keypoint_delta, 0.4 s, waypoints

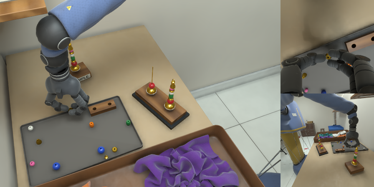R -249 775 603, -2 100 0, 100 2 -5, 3, tips 0 -15 159, 15 12 160, -15 10 160. Base. Camera 820, 1 75 66, 100 -1 0

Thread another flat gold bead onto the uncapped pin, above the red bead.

R554469554505500499496500499t500503498i500498499m500498499 B500500501
